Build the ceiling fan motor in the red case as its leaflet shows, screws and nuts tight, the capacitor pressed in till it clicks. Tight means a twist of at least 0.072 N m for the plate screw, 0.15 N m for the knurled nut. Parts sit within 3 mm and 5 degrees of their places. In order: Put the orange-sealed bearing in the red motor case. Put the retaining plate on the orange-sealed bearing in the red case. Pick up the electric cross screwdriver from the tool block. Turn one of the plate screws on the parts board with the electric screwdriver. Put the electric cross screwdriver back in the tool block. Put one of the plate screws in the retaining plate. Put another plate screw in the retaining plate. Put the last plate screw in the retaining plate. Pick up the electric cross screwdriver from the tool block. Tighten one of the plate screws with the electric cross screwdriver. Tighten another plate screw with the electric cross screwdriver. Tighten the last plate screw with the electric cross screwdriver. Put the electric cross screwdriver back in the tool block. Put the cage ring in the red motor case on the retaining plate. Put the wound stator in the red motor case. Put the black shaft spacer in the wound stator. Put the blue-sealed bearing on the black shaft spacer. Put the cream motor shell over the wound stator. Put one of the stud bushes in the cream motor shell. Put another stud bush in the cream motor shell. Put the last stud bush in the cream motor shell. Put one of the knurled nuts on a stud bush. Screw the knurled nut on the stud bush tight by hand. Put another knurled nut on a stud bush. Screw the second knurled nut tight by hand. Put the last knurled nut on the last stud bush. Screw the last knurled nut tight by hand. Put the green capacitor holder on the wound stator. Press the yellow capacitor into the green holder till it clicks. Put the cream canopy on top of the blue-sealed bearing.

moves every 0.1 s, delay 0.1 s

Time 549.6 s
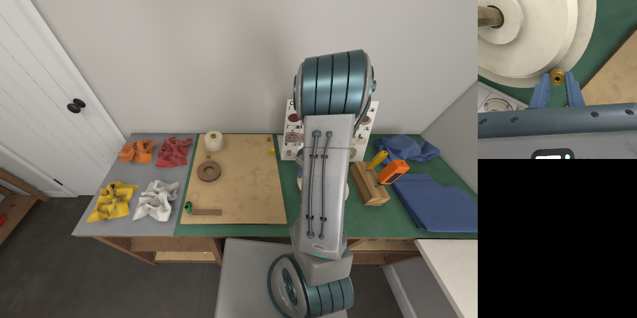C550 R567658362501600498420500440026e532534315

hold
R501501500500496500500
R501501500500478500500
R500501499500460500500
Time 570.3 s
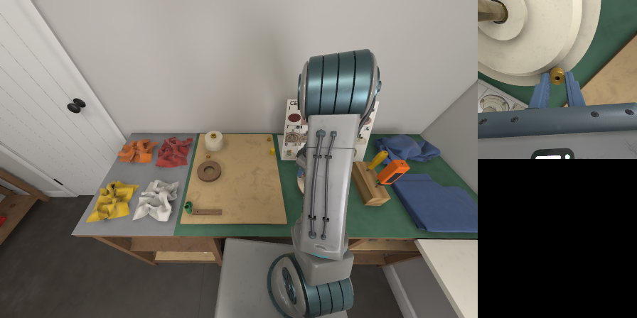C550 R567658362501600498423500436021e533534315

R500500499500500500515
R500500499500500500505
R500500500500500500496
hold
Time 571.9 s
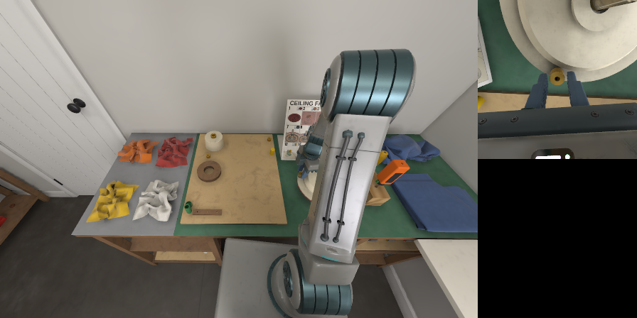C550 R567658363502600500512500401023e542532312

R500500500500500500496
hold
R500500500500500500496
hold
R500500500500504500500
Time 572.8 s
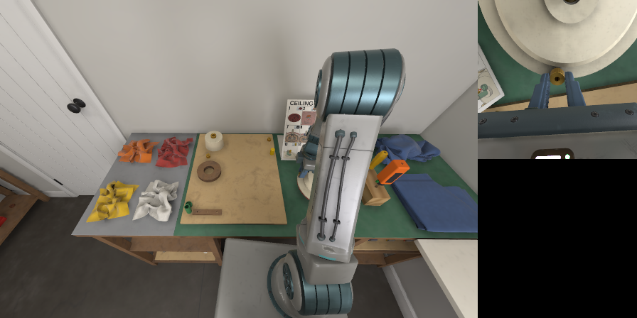C550 R567658363502600499476500403021e540532313

R500500500500545500500
R500500500500540500515
R500500499500524500505
R500499499500509500500
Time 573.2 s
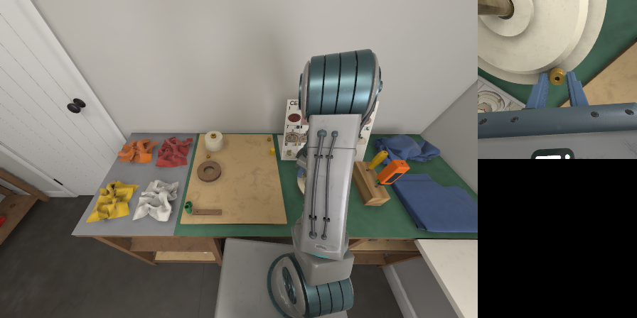C550 R567658362501600498426500433036e534534315

R500499500500501500496
R500500500500496500500
R500501500500480500500
R500501500500464500495
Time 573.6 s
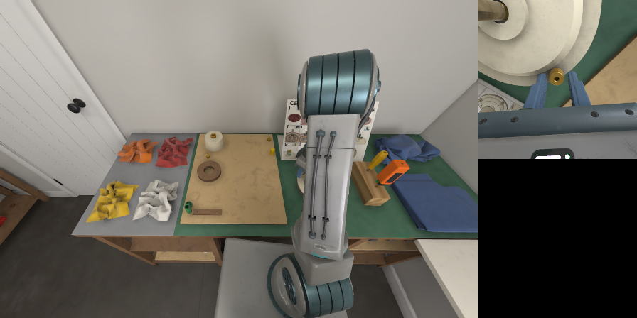C550 R567658362501600498427499432030e533534315

R500500501500457500500
R500500501500456500500
R500500500500456500500
R500500499500460500500
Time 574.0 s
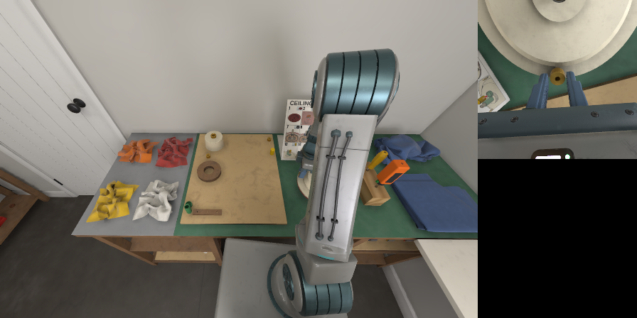C550 R567658363502600499481500402025e538533313

R500500499500475500500
R500500500
hold
R500500500500501500496
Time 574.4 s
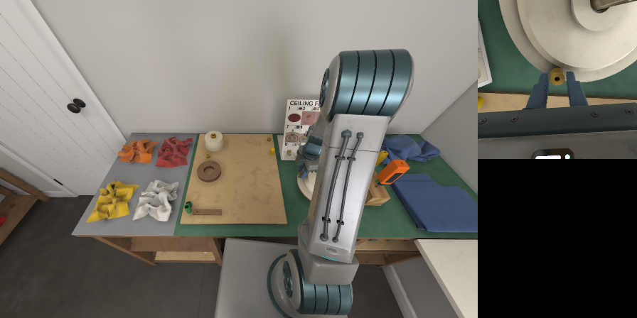C550 R567658363502600500511499401025e542532312

hold
hold
hold
R500500500500500500496
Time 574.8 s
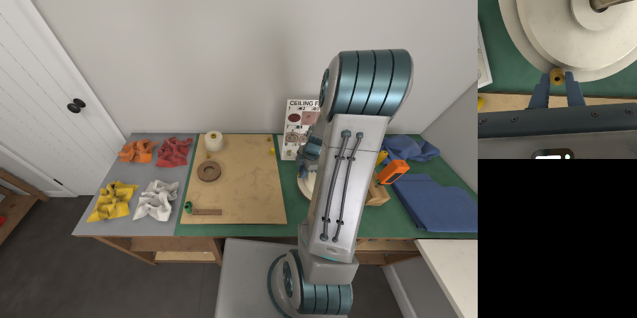C550 R567658363502600500511499401021e541532312

hold
R500500500500504500500
R500500500500519500500
R500499500500535500500
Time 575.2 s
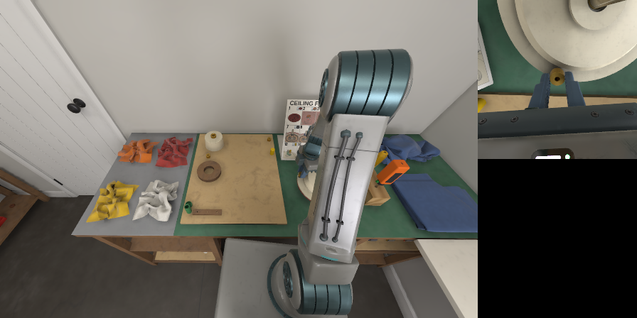C550 R567658363502600500506500400021e541532312

R500499500500543500500
R500499499500545500500
R500500499500545500500
R500500499500540500500
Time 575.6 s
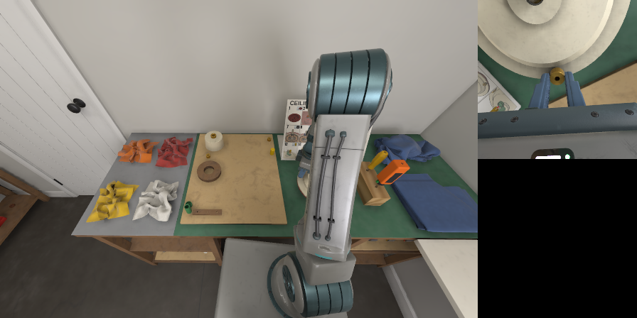C550 R567658362502600499446500416021e536533314

R500500499500524500500
hold
hold
R500500499500500500514
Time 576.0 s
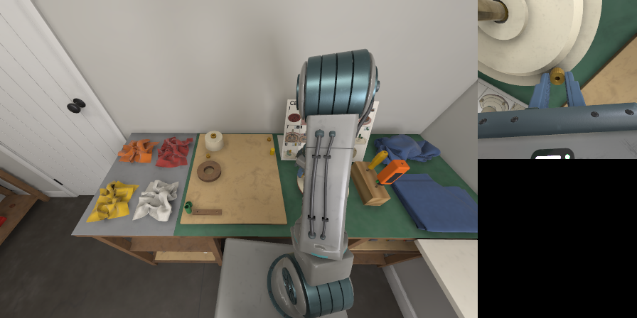C550 R567658362501600499424500435021e533534315

R500500499500500500505
R500500499500500500496
hold
hold
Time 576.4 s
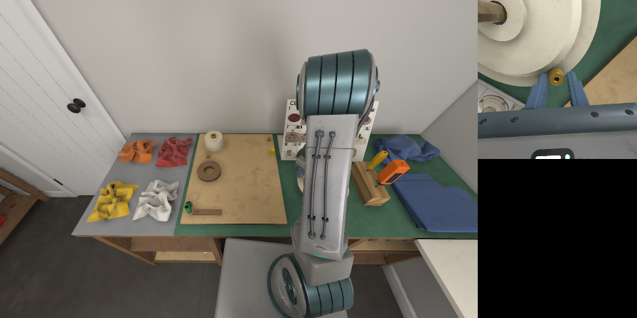C550 R567658361501600499424500435031e533534315

R500500500500488500496
R500500500500471500500
R500500500500460500496
R500500500500457500500
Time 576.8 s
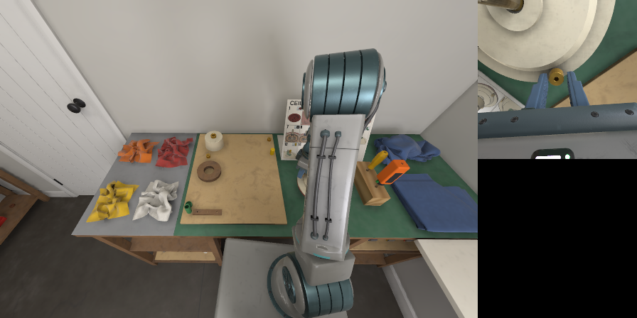C550 R567658362502600499444500417025e535533314

R500500500499456500500
R500500500499456500500
R500500501500468500500
R500500501500485500500
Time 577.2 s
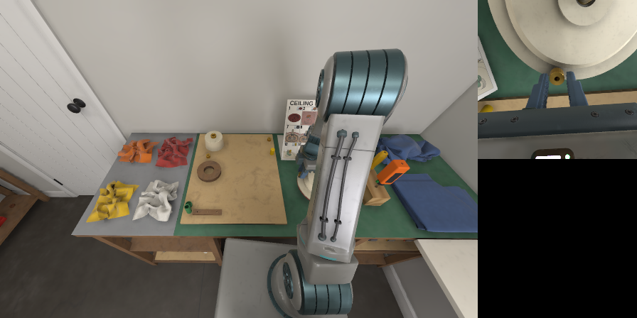C550 R567658363502600499504499400025e540532313

R500500500
R500500500500500501496
hold
R500500500500501500496
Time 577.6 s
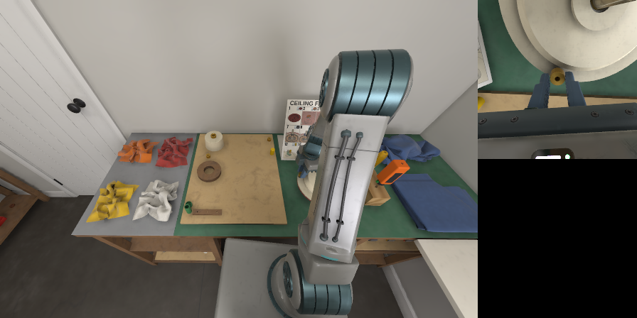C550 R567658363502600500511499401022e542532312

hold
R500500500500500500496
R500500500500511500500
R500500500500528500500
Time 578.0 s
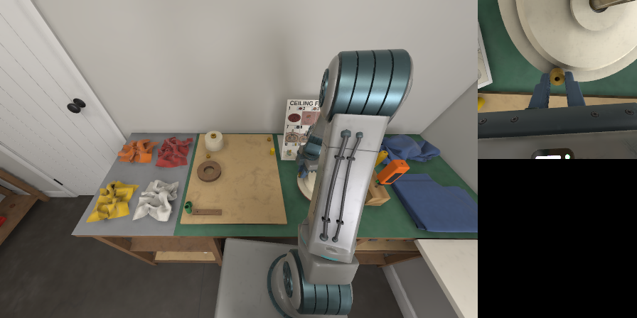C550 R567658363502600499509499400021e541532312

R500500500500540500500
R500500500500544500500
R500500500500544500500
R500500500500543500514
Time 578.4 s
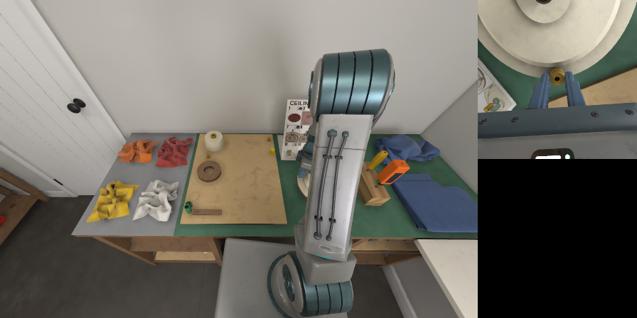C550 R567658362501600499453499412021e537533314

R500500500500532500504
R500500500500515500500
hold
hold
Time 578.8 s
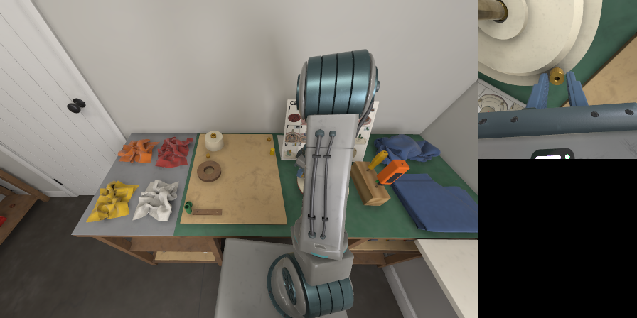C550 R567658362500600498424499435025e533534315

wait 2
R500500500500489500500
R500500500500472500500
R501500500500461500500
R501499499500457500500
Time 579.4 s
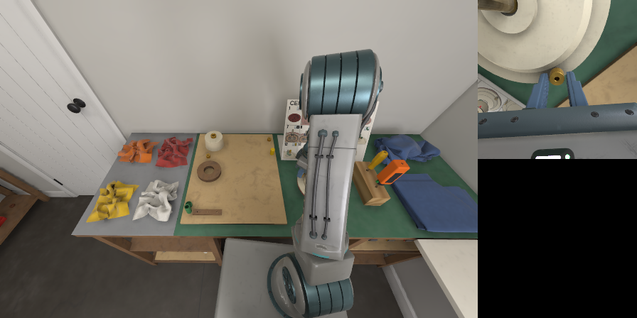C550 R567659362501600498438499421025e535534315

R500499499500457500500
R500500500500457500500
R500500500500468500500
R500499500500485500500
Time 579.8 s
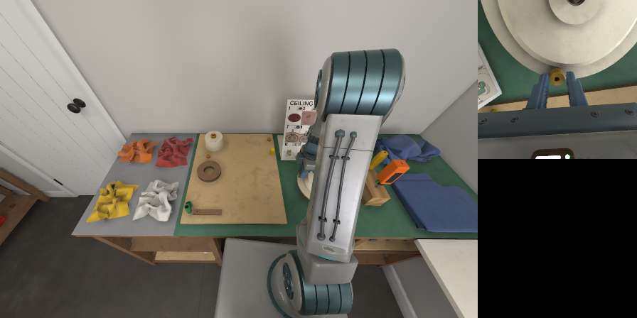C550 R567658363502600499497499400025e540532313

hold
R500500500500500500496
hold
R500500500500501500496
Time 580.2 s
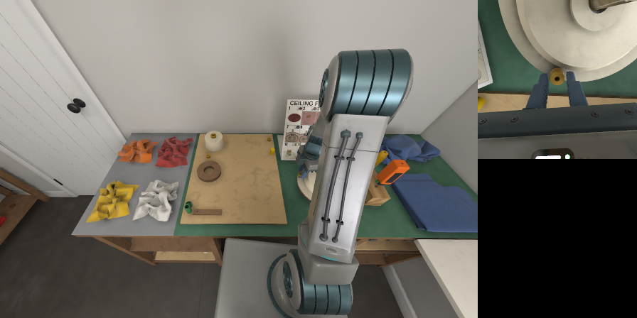C550 R567658363502600500510499401021e541532312

hold
R500500500500500500496
R500500500500511500500
R501500500500528500500
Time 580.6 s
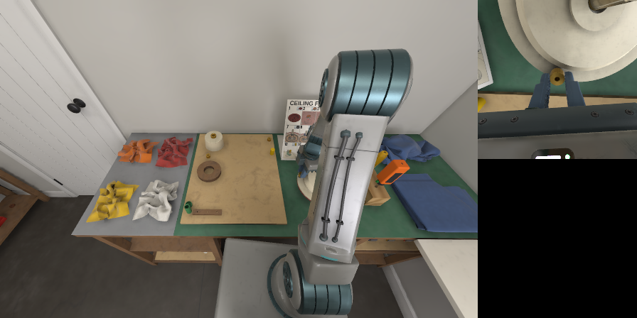C550 R567658363502600500510499400021e541532312

R501500500500540500500
R500500500500543500500
R499500500500543500500
R499500500500543500500
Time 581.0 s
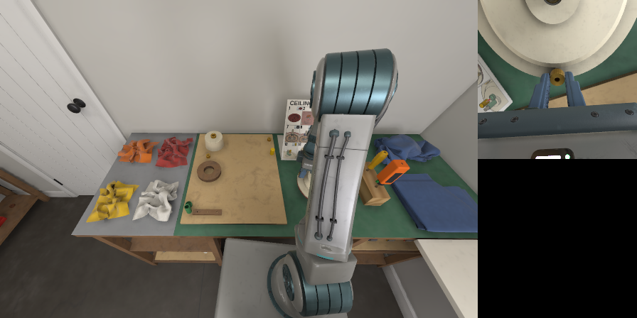C550 R568658362501600499461499408021e537533314

R500500499500532500500
R500500499500515500500
hold
hold
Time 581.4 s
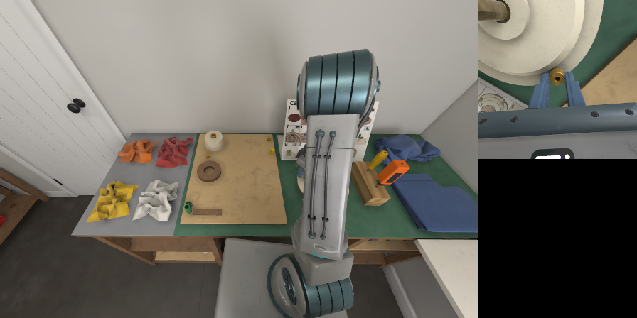C550 R567658362501600499425500434021e533534315

R500500499500500500514
R500500499500500500505
R500500500500498500500
R500500501500491500500
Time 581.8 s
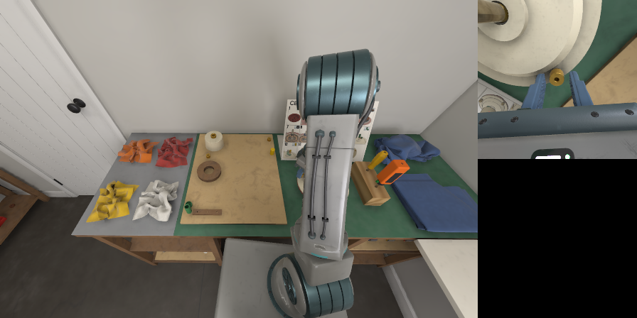C550 R567658362501600499425500434025e533534315

R500500501500485500500
R500500500500482500500
R500501500500481500500
R500501500500481500500
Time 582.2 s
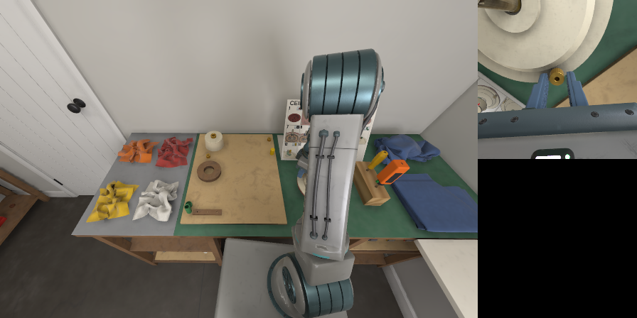C550 R567658362501600499438500422026e535533314

R500501500500482500500
R500501500500482500500
R500501500500482500500
R500501500500481500500
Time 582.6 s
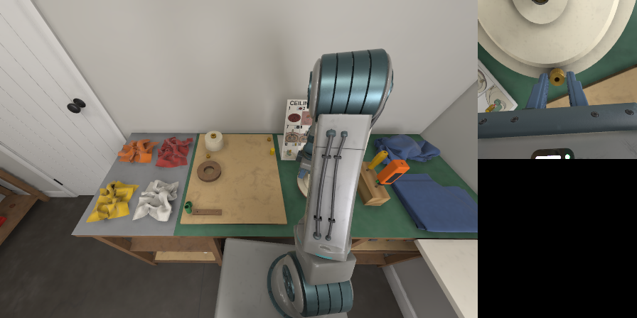C550 R567659362502600499462500408026e537533314

R500501500500481500500
R500500500500482500500
R500499500500484500500
R500499500500490500500
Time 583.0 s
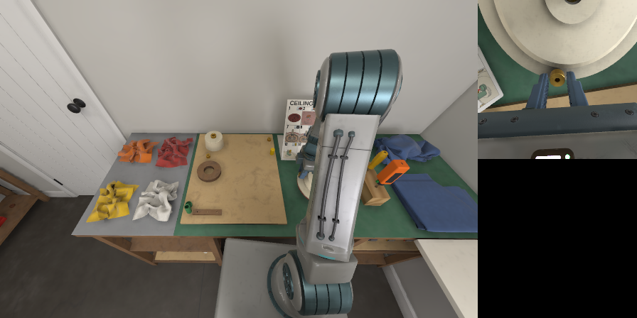C550 R567659363502600500488500401026e540533313

R500500500
hold
R500500500500500500474
hold
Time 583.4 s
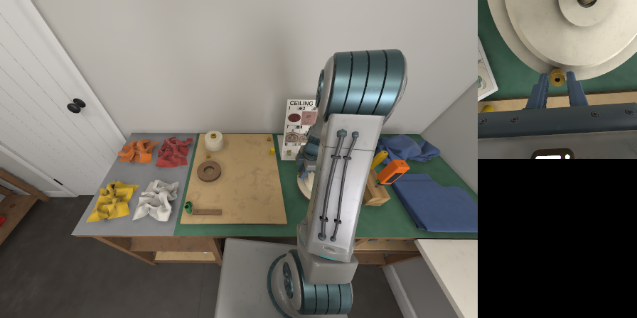C550 R567659363502600500497500400026e540533313

hold
hold
R500500500500501500500
R500500500500504500500
R500501500500508500500
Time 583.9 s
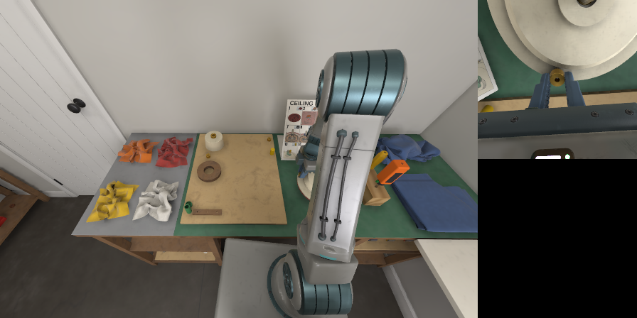C550 R567659363502600500497500400021e540533313

R500501500500510500500
R500501500500510500500
R501501500500508500500
R501501500500505500500
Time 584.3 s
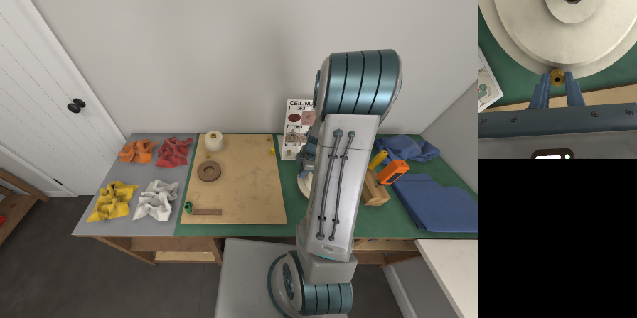C550 R567659363502600499484500401020e539533313

R500501500500504500500
R500501500500503500500
R500501500500503500500
R500501500500504500500
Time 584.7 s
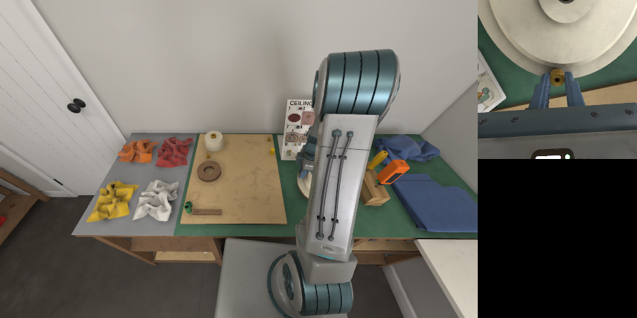C550 R567659363502600499479500402020e539533314

R500501500500507500500
R500501500500509500500
R500500500500510500500
R500500500500510500500
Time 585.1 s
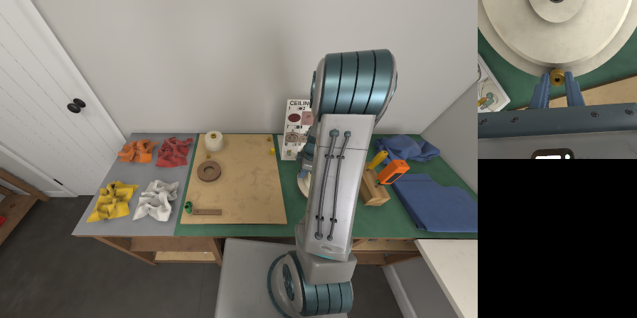C550 R567659363502600499470500405020e538533314

R500500500500508500500
R500500500500505500500
R500500500500504500500
R500500500500504500500
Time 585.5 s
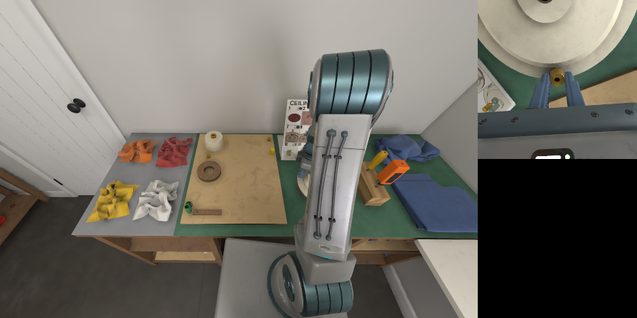C550 R567659362502600499462500408020e537533314

R500500500500504500500
R500500500500504500500
R500500499500504500500
R500500499500504500500
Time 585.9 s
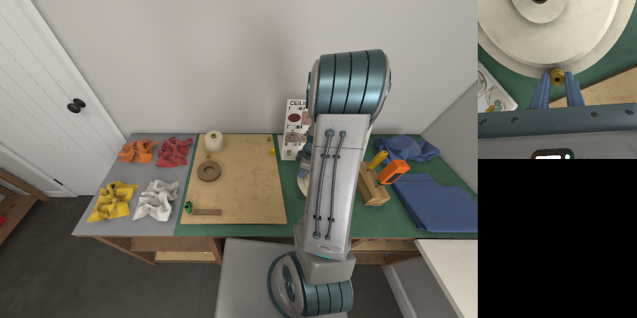C550 R567659362502600499457500410020e537533314

R500500499500504500500
R500500499500504500500
R500500500500504500500
R500500500500504500500
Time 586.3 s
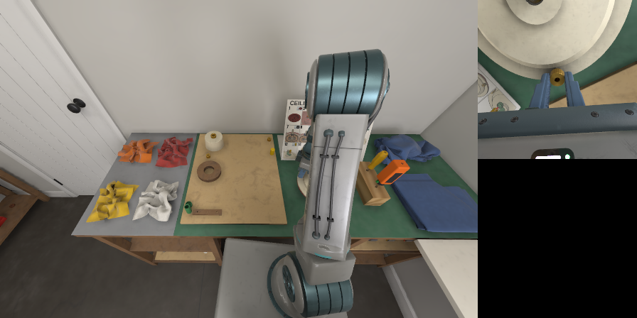C550 R567659362502600499453500412020e536533314

R500500500500507500500
R500500500500509500500
R500500499500510500500
R500500499500510500500
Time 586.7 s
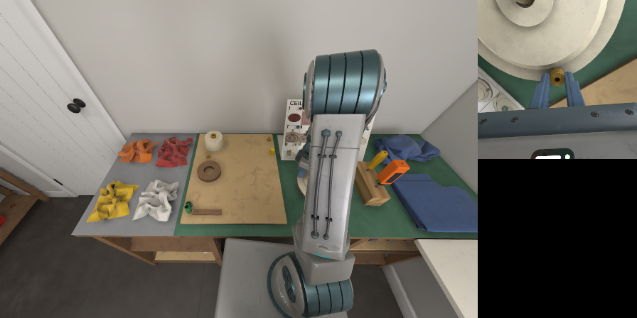C550 R567659362501600499445500417020e535534315

R500500499500510500500
R500501499500509500500
R500501499500506500500
hold
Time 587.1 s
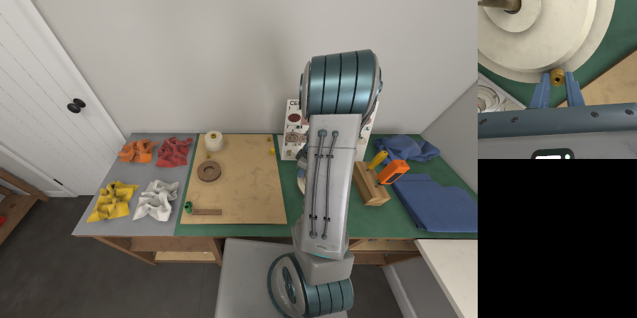C550 R567659362501600499435500424020e534534315

hold
R500501499500501500514
R500501499500501500506
hold
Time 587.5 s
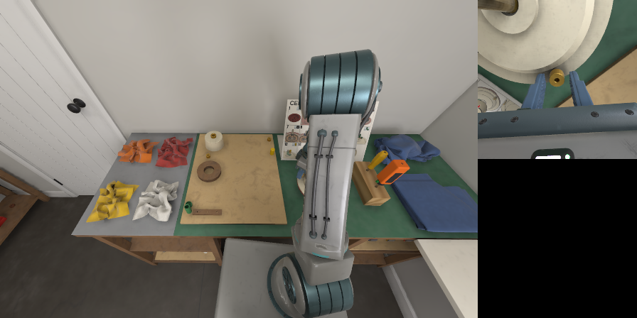C550 R567659362501600499434500425033e534534315

hold
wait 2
R500495500
R499489501
R499480501e501492487
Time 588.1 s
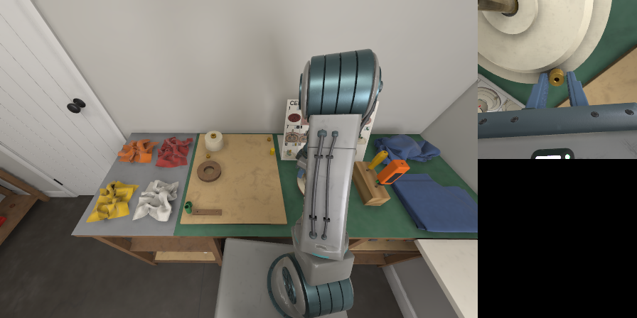C550 R567658362501600499433500425026e534534314

R496475503
R487478509499498500500
R476486516499494499504
R469494522499490498500
